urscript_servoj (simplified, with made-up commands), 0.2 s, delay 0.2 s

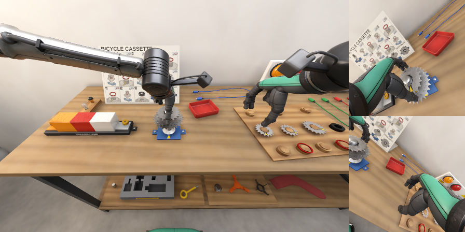R joints 118 84 -85 137 -99 80 -130, 415 -240 1054, 1 0 -100, 100 8 1, 60, tips 15 9 125, 24 85 126, 6 85 125, -10 40 66, -22 39 60. L joints 132 29 -113 117 72 -71 93, 491 22 999, 5 0 -100, -100 -2 -5, 83, tips 14 5 125, 24 -94 125, 6 -94 126, -10 -43 56, -22 -42 51. Torso joints 218. Base. Head 0 33. Camera 157 0 1274, 74 0 -67, 0 -100 0
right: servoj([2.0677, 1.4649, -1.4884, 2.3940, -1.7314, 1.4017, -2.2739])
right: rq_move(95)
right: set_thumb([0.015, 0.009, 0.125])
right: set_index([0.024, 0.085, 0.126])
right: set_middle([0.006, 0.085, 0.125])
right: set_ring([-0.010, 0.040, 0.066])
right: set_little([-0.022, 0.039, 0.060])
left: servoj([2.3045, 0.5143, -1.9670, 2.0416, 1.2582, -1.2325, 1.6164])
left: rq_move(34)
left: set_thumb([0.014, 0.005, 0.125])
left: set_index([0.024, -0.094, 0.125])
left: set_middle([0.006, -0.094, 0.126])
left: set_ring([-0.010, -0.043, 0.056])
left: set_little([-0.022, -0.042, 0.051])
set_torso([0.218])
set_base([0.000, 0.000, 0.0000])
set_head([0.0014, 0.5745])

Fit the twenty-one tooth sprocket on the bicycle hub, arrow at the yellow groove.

right: set_thumb([0.015, 0.009, 0.124])
right: set_index([0.024, 0.086, 0.126])
right: set_middle([0.006, 0.084, 0.125])
right: set_little([-0.021, 0.039, 0.060])
left: servoj([2.2992, 0.5130, -1.9699, 2.0420, 1.2510, -1.2304, 1.6208])
left: rq_move(73)
left: set_thumb([0.015, -0.004, 0.126])
left: set_index([0.024, -0.090, 0.126])
left: set_middle([0.006, -0.088, 0.125])
left: set_ring([-0.011, -0.043, 0.055])
left: set_little([-0.022, -0.042, 0.050])
set_base([0.000, 0.000, 0.0001])
